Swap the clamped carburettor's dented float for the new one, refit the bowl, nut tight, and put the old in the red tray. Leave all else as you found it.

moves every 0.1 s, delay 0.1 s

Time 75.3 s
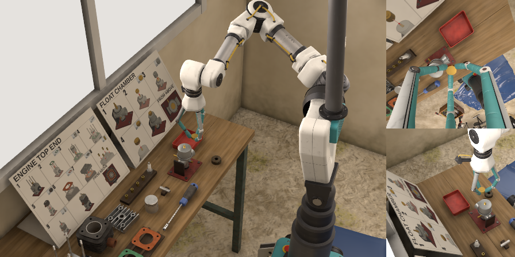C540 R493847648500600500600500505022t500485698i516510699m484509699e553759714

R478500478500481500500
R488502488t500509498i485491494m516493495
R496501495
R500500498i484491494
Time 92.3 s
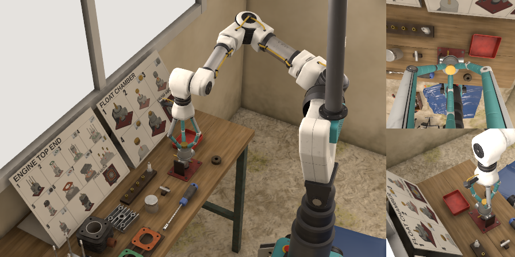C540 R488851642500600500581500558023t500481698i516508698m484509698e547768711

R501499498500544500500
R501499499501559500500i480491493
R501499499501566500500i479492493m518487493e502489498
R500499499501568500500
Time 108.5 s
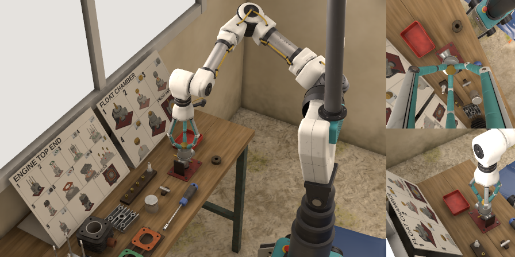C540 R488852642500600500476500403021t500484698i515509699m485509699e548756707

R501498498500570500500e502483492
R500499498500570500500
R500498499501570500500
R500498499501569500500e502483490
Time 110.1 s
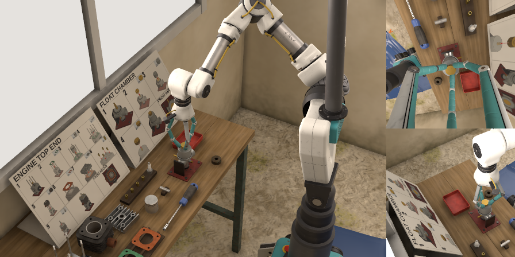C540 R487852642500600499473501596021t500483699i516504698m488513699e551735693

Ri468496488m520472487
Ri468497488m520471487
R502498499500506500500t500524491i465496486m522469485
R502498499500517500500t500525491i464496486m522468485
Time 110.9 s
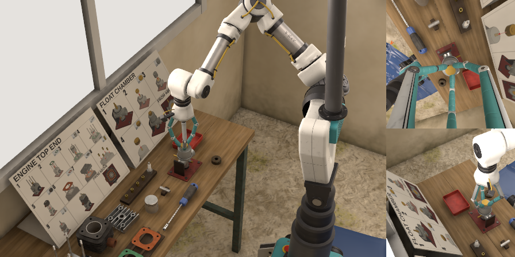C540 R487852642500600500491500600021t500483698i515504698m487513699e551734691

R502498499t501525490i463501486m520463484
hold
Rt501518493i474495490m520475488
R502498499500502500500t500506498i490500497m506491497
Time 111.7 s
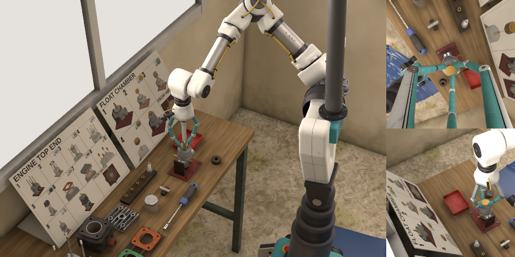C540 R487851642500600499493501600026t500481699i518504699m485514699e551734691

R501497499t500494500i504506500m495502500
R501489499501499500500t500488500i510511500m489503500e503495498
R502479499501496500500t500486500i513513500m487504500
R505473498503484501500t500491501i509508501
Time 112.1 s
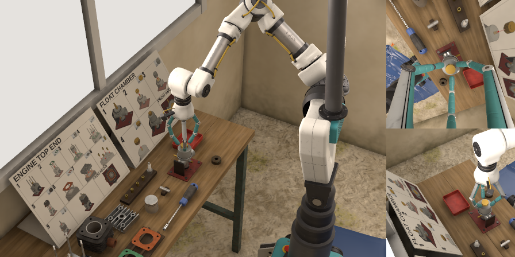C540 R488849642500600500492500600049t500469699i528514699m475517699e552732691

R509473498506471501500t500496501i503503501
R515481499508459500500m498500500e508495504
R519489499510453499500i499500500e506496503
R522498500511450498500e503499503
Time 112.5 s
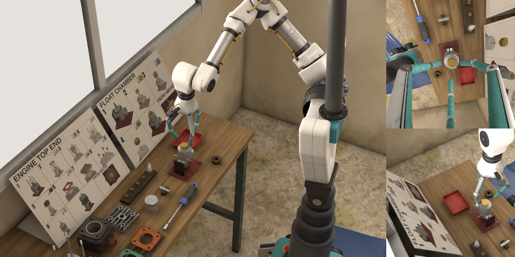C540 R491842643498600507454493588058t500465700i531518700m470518699e555730692

R522503500511450497500e501502504
R522507500511450495500e498504503
R521509500512450493500e496505502
R520510500512450492500e494505498
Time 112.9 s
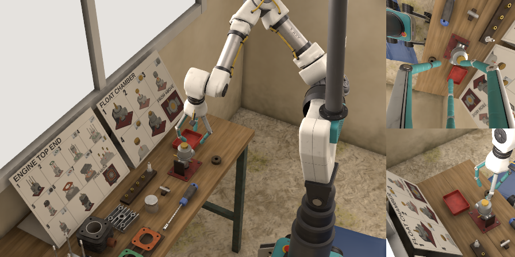C540 R498844644495598518413487547058t500465700i530518700m470518699e555730692

R520512500513450491500e493505497
R519513500513451490500e491505494
R519514500513452488500e490505493
R518514500513452487500
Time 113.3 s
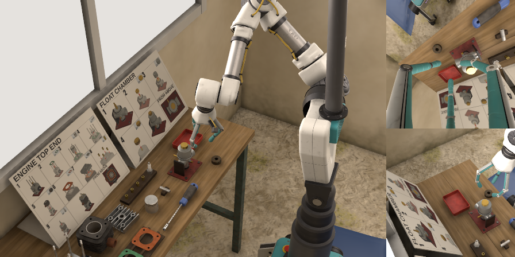C540 R504848645492595529401494490058t500465700i530518700m470518699e553731690

R518515500514452486500
R518516500514453485500
R517516501515454483500e485507485
R516516501515454482500e485507483
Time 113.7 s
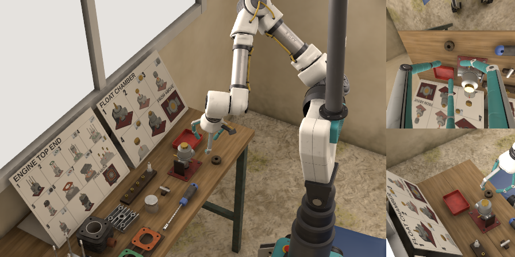C540 R510853646489591539421515441058t500465700i530518700m470518699e548734686

R516517501516455481500e484507482
R515518501516455480500e483510480
R514518501516456478500e482511478
R513519501516457477500e482512477
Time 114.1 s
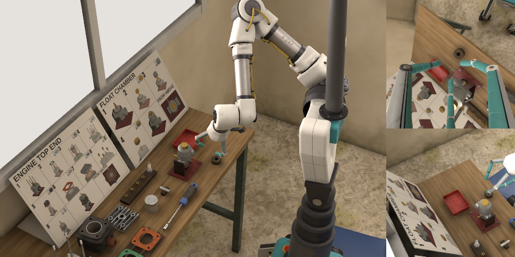C540 R515859648486586549467542416058t500465700i530518700m470518699e543736679

R512520501516459477500
R510522504514465480500
R507522504511473484500
R505518504507484490500
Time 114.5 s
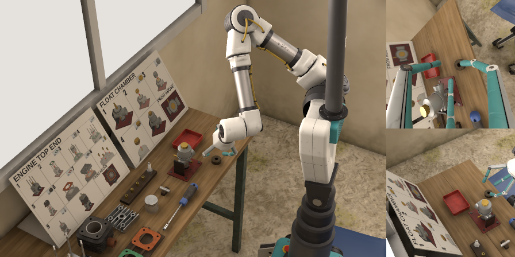C540 R518866650484581556515559420058t500465700i530518700m470518699e537741672

R503510502
hold
hold
R501500499
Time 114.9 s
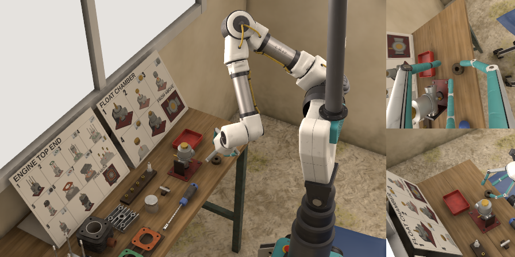C540 R518869651483580558522560423058t500465700i530518700m470518699e535743670

hold
hold
hold
R500505500
R500512501
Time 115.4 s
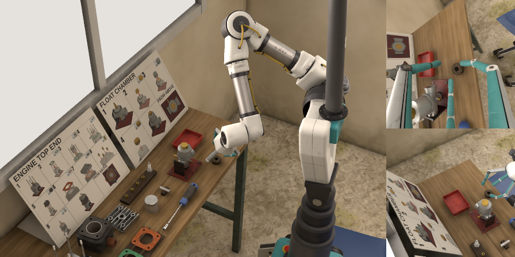C540 R518869651483580558522560423058t500465700i530518700m470518699e535743670

R500518503
R499519504
R500515504
R500510502
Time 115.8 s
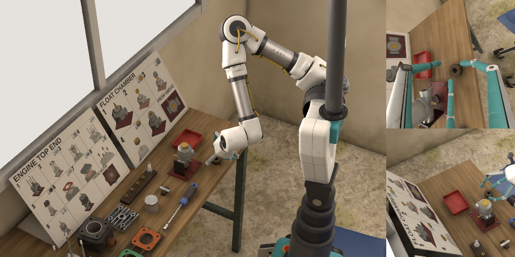C540 R518875652483580558522560423058t500465700i530518700m470518699e533748670

R500505501
hold
hold
hold
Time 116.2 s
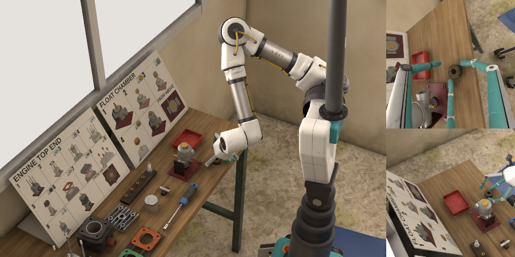C540 R518877653483580558522560423058t500465700i530518700m470518699e532749670

hold
Rt500505500i495497500m504497500
hold
Rt500505500i495497500
Rt500505500i496497500m504498500
Ri497498500m504498500
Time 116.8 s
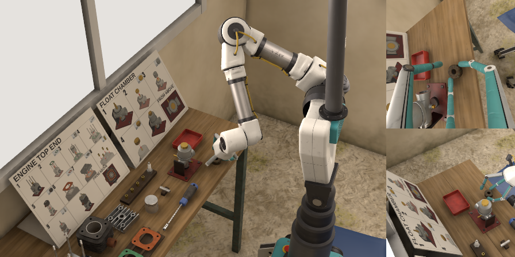C540 R518877653483580558522560423047t500470700i525515700m473515699e532749671

R500497498t500501500i499500500m500500501
R500488498500499500500t500503499i493497498m505497499
R498475499500497500500t500506498i490495497m508495497
R491460502500491500500m509495497
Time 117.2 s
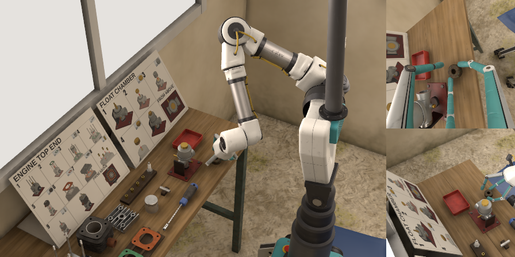C540 R518875653483580558522560423041t500475699i524513699m474514700e534747671

R482449505500484500500t500504499i490496498m510496498e532460521
R469448513500479500500t500496502i499503501m503502501e538461529
R459454520501476500500t500495502
R455468530501476500500i498504500m504502500e534492555
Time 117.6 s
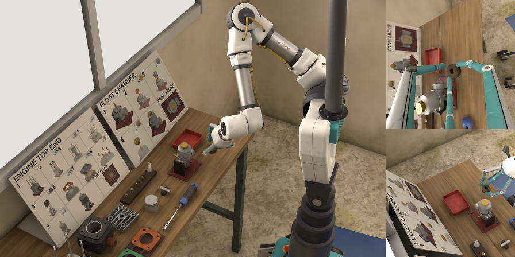C540 R510860655473580553536560428040t500477699i524512700m475513700e545734680

R456483537500475500500m505500500e531519574
R463498542500475500500e530542587
R470510545500475501500i496500499m506499499e533558588
R476521543501475501500i495499499e536570584
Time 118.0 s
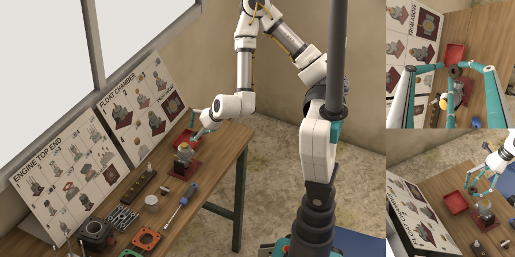C540 R495855666460581543555559441042t500475700i525515700m476514701e555743706

R481528540501476501500e540574575
R486532530501481501500i494498499m506498499e532570556
R490530520501488501500e523560538
R495521508i493498499m506498498e513542522
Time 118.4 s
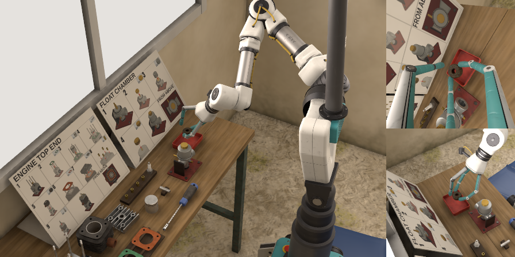C540 R487864679450581532568559457042t500474700i525514700m476514700e565766726

R497512503i493498498m507498498e508528513
R499503499500499501500i492498498
hold
Ri492498498
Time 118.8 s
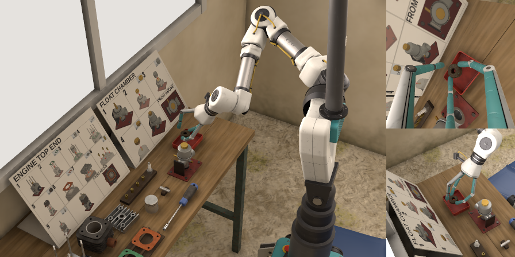C540 R486868680449580531569560459041t500474700i525514700m476513700e566772729

Ri491498498m508499498
hold
Ri491498498
Ri490498498
Rm509499498
Ri489497498
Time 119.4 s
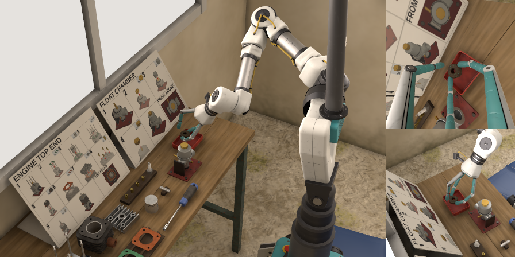C540 R486868680448580530569560459041t500474700i524513700m476513700e566773729

Rm510499498
R501502499
R501507499i489498498e503514505
R502513499m511499498e503523506
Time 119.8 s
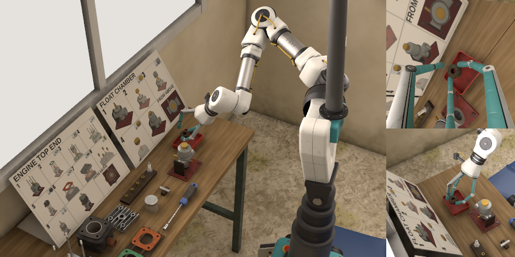C540 R486869680448580530569560459040t500474700i524513700m476513700e566774729

R501516499e504531508
R501516499i488498498e505532507
R501514499m512499497e505528506
R501510499i488498497e505520505
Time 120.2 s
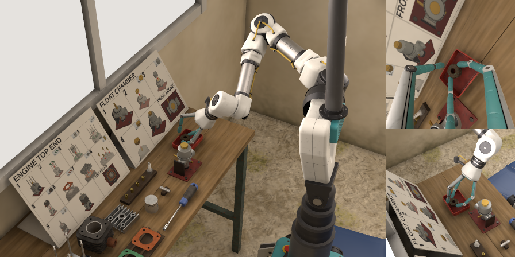C540 R487875680449580530569560459040t500474700i524513700m476513700e567783731

hold
R500502499i487499497
Ri487499497m513499497
hold
Ri486499497
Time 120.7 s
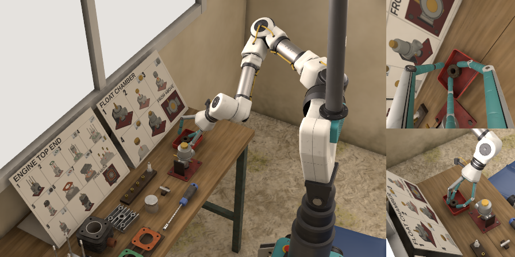C540 R487876680448580530569560459040t500474700i524512700m476513699e567786731

Rt500497500i489501497m511500498
Rt500491500i494505497m505503498
Ri495506497m504504498
Ri496505498m503505499
Ri497504499m503504499
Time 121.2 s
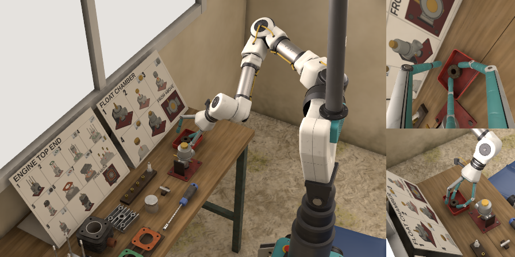C540 R486876680448580530569560459049t500466700i524517698m475516698e567786731

Ri499503500m502503500
R501498498i500502500m501502500
R501490499i501501501m500502500
R500480499i501500501m499501500
R500466499i502499501m498500501
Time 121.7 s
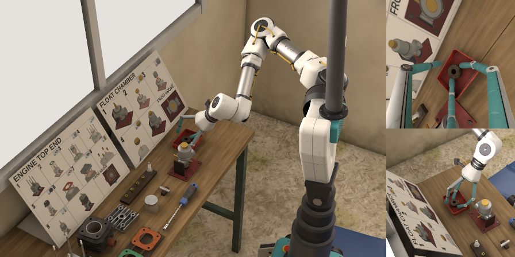C540 R487875680448580530569560459053t500466700i526519698m475519698e568785731

R500456498i503498501m496498501
R501446499i503498501m496498501
R500440499e515463502
R501441499i501500500
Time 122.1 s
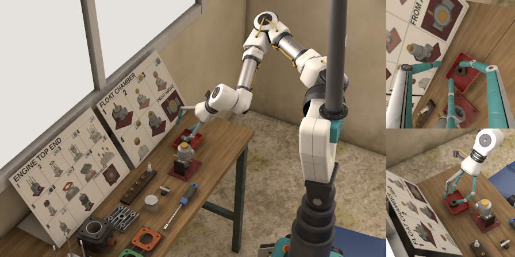C540 R487861680448580530569560459055t500466700i529517700m471517700e571776732

R501446498
R501459498
R500470499
R500483499
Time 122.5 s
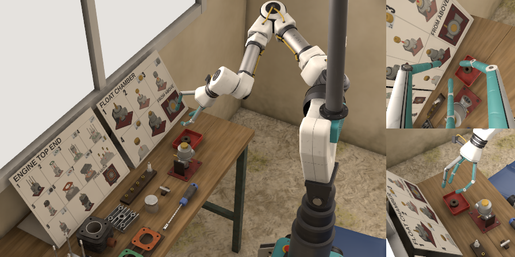C540 R487844680448580530569560459056t500466700i529517700m471517700e574766732

hold
hold
hold
hold
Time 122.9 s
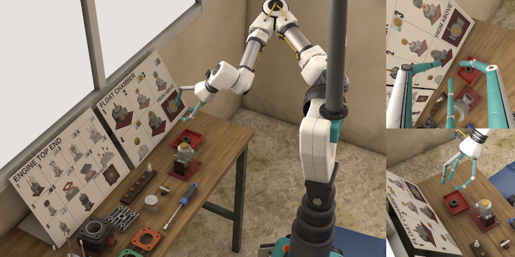C540 R487842680448580530569560459056t500466700i529517700m471517700e575765732

hold
hold
hold
hold
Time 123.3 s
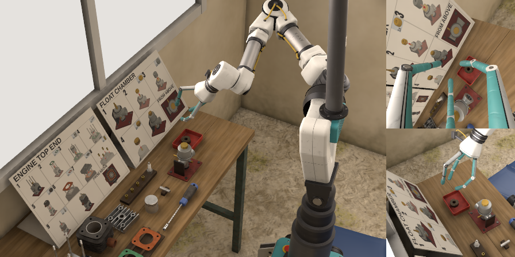C540 R486842680448580530569560459056t500466700i529517700m471517700e575765732

hold
hold
hold
hold
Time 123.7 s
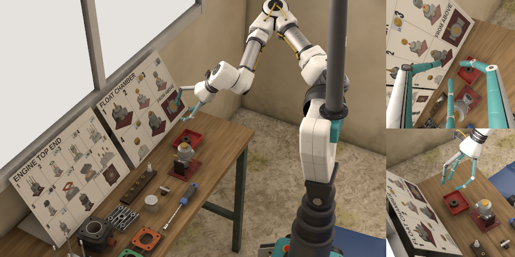C540 R486842680448580530569560459056t500466700i529517700m471517700e575765732

done
